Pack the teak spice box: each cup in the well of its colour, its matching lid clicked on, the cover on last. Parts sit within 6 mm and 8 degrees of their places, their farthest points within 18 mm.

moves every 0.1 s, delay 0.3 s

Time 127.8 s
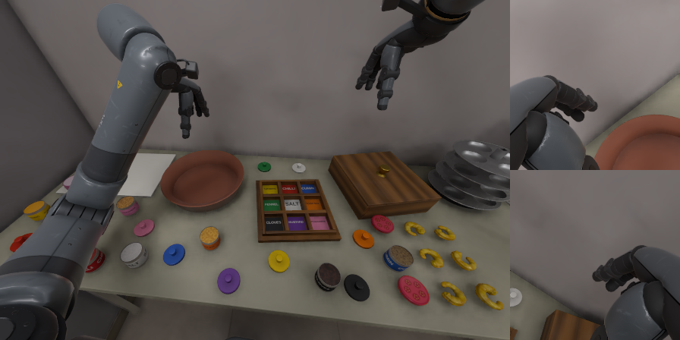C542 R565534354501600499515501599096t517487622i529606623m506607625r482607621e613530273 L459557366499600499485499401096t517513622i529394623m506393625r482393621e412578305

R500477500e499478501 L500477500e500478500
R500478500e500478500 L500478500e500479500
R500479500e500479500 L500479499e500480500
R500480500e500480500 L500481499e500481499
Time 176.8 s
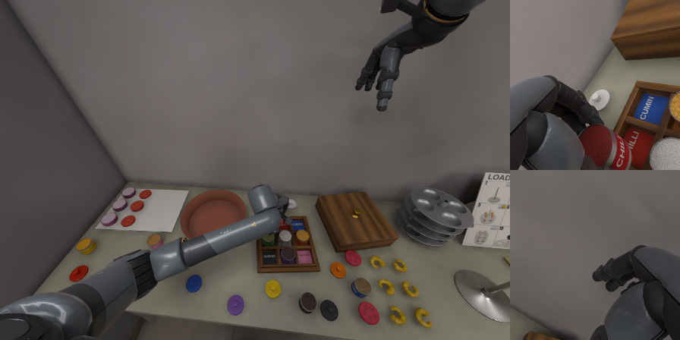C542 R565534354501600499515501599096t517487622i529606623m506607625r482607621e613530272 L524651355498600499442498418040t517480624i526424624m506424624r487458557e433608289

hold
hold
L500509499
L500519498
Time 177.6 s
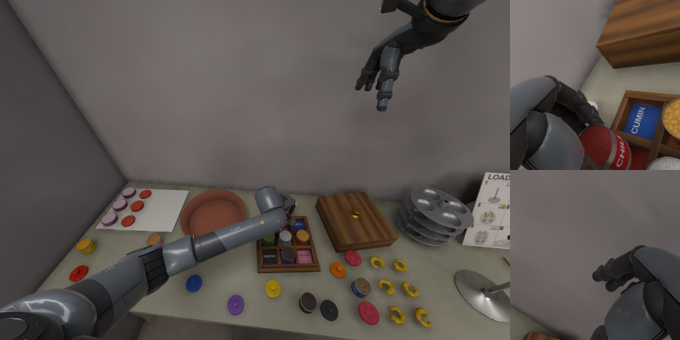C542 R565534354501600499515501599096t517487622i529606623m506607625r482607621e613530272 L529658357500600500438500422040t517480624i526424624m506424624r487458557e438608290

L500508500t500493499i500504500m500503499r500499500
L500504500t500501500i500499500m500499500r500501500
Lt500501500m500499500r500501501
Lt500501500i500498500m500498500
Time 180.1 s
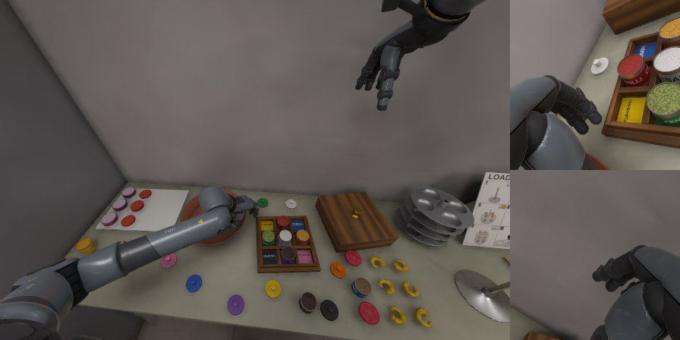C542 R565534354500600499515501599096t517487622i529606623m506607625r482607621e613530273 L487653351500600501427500432061t517492624i527414625m506414625r487460566e400598278

L445500492499506501500
L445500492499506500500
L445500492499506500500
L445500492499506500500
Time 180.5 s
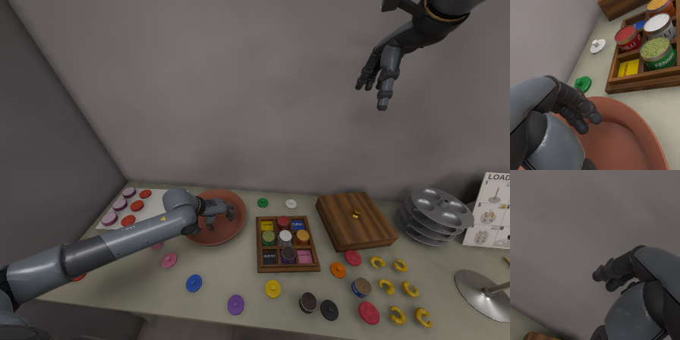C542 R565534354500600499515501599096t517487622i529606623m506607625r482607621e613530273 L463653348499600501421500438061t517492624i527414625m506414625r487460566e385583270

L445501492499505500500
L445502491499505500500
L446502492499506500500
L447504492499506500500
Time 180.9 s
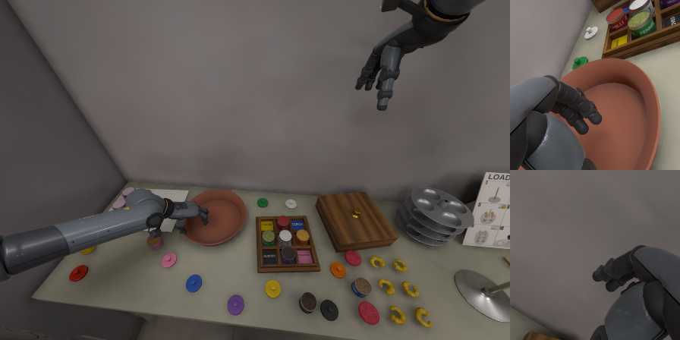C542 R565534354500600499515501599096t517487622i529606623m506607625r482607621e613530273 L439653344499600501416500445061t517492624i527414625m506414625r487460566e377565265

L450508492500506500500
L455512493500505500500
L469515495499503500500
L482516497499502501500
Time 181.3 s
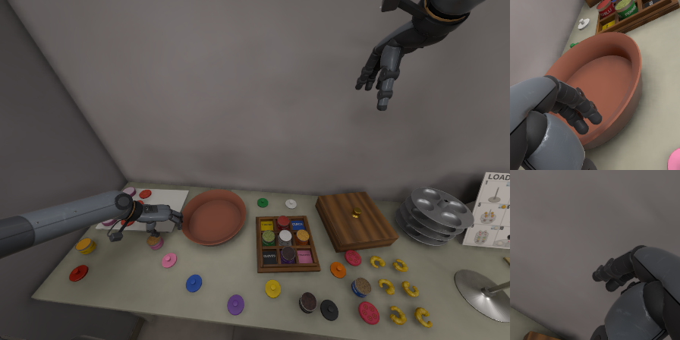C542 R565534354500600499515501599096t517487622i529606623m506607625r482607621e613530273 L414654341499600500412499452061t517492624i527414625m506414625r487460566e374557260

L493511498
hold
hold
L500499500
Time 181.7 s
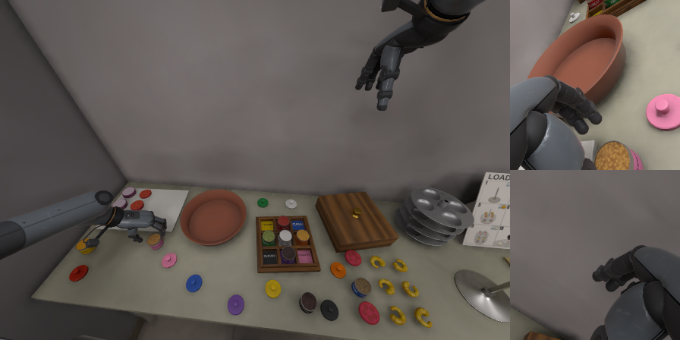C542 R565534354501600499515501599096t517487622i529606623m506607625r482607621e613530273 L400659339499600500410499457061t517492624i527414625m506414625r487460566e375562258

L500501500t500497500i500503500m500503500
L499508502t500495500i500502500m500502500
L500515502t500487499i500506500m500506499r500500498e503512504
L500517502t500498500i500501500m500502500r500500501e504513504
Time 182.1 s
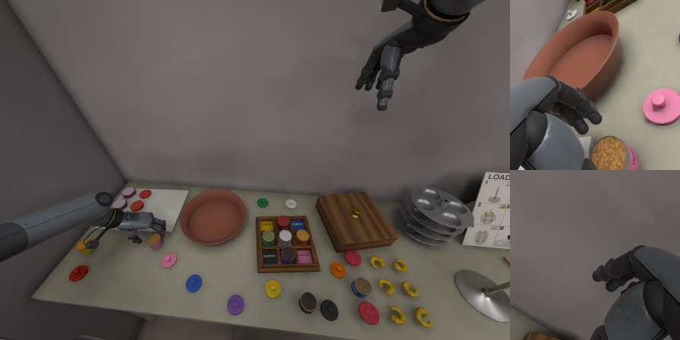C542 R565534354501600499515501599096t517487622i529606623m506607625r482607621e613530273 L400660338499600500410499457061t517492624i527414625m506414625r487460566e375563258

L500515501t500492499i500506499m500506499r500500498e503510503
L500510500501500500500t500502500i500502500m500502500r500500501
L500506499t500502500i500505500m500505500
Li500500501m500504501
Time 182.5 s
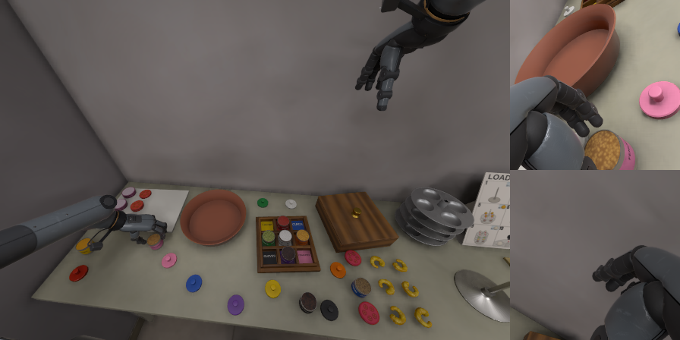C542 R565534354501600499515501599096t517487622i529606623m506607625r482607621e613530272 L399666339499600499410499457048t517483623i527419625m506419624r487460566e376568259

hold
Lm500505500
Lt500490499i500506499m500504499r500500499
Lt501479497i499511498m500507497r500500497
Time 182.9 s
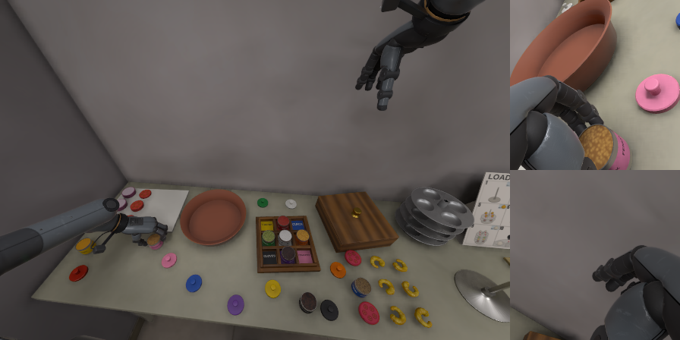C542 R565534354501600499515501599096t517487622i529606623m506607625r482607621e613530273 L399669339499600500410499457046t517485623i526422625m506423624r487460566e376569260

Lt502472494i499514497m500510496
L500498500t502475494m500512496r500500497
L500490500t502474494i499514498m500514496r500500497
L501480501r500500497
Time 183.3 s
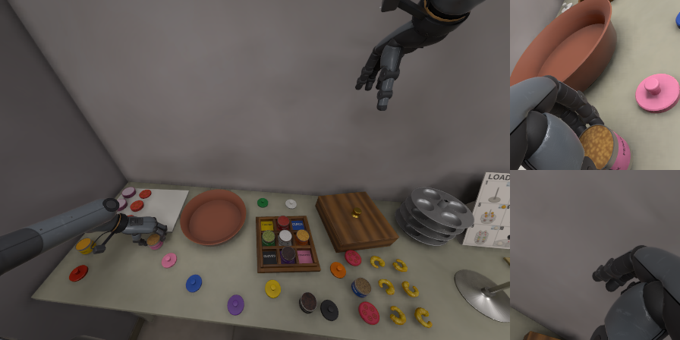C542 R565534354501600499515501599096t517487622i529606623m506607625r482607621e613530273 L399669339499600500410499457041t517482623i526424624m506425624r487460565e376569260

L507471500r500500497
L515465499500499500500
L527468497i499513497r500499497
L538474496500499500500
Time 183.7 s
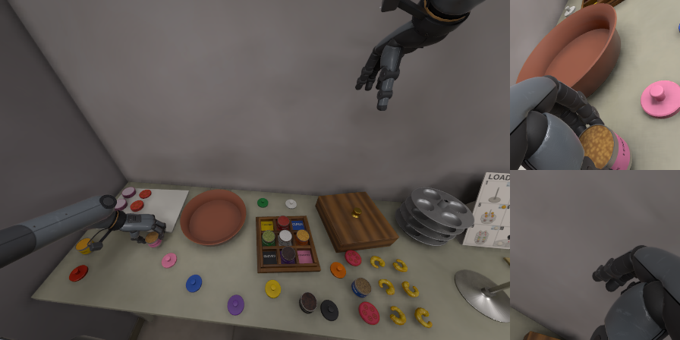C542 R565534354501600499515501599096t517487622i529606623m506607625r482607621e613530272 L400663339499600500410499457040t517482623i526425625m506426624r487460561e376566259

L547482495500498499500
L552488495500498499500t503474494r500499499
L554494495500498500500
L554497495500498500500
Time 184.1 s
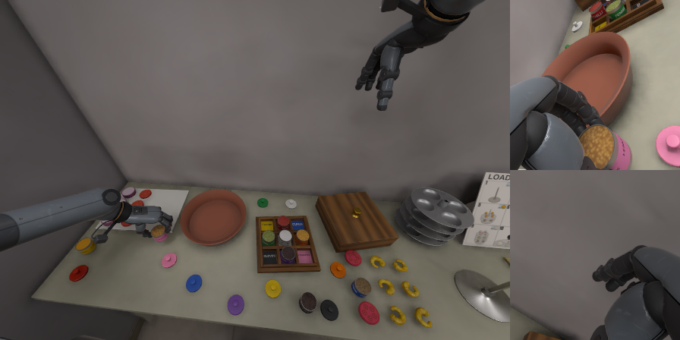C542 R565534354501600499515501599096t517487622i529606623m506607625r482607621e613530273 L413650338498600501410499455040t517482623i526425625m506426624r487459558e374554259

L555499494500497499500
L556499494
L556499495500498499500
L554499495500497500500
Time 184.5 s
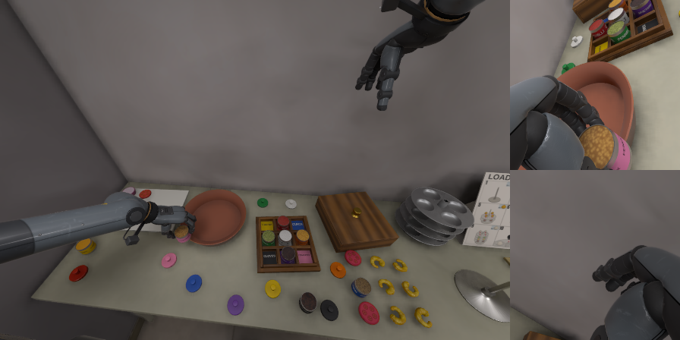C542 R565534354501600499515501599096t517487622i529606623m506607625r482607621e613530273 L436648336499600500412499453040t517482623i526425625m506426624r487458557e374553261

L554500495501497500500
L555500495501498500500
L555499495500498500500
L555499495500498500500
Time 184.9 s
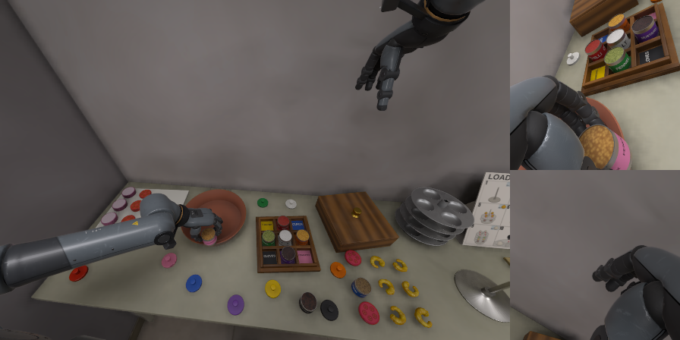C542 R565534354501600499515501599096t517487622i529606623m506607625r482607621e613530273 L461648333499600499413499450040t517482623i526425625m506426624r487458557e378569264

L554500495501498499500
L554500495501498499500
L554499494500498500500
L555499494500498500500
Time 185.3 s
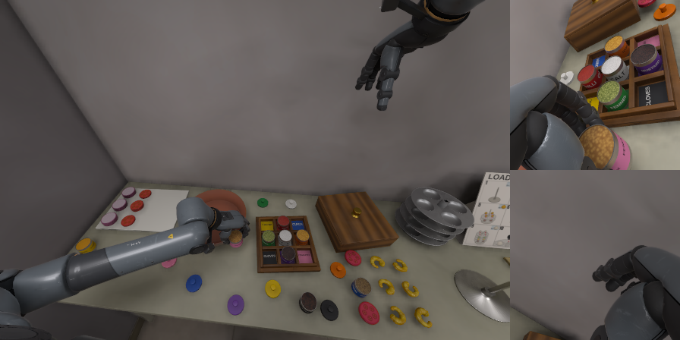C542 R565534354501600499515501599096t517487622i529606623m506607625r482607621e613530273 L485649331499600499415499448040t517482623i526425625m506426624r487458557e388589270

L555500495500497500500
L554500495
L554501494501498499500
L554502494501498499500
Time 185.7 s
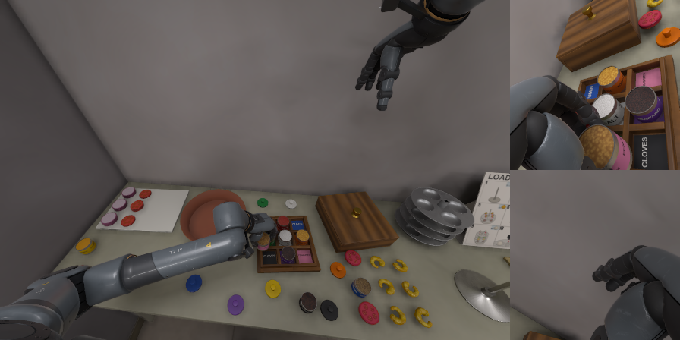C542 R565534354501600499515501599096t517487622i529606623m506607625r482607621e613530273 L509649328499600499417499445040t517482623i526425625m506426624r487458557e406603277

L551504494500498499500
L545506495500498500500
L534509496
L521510498
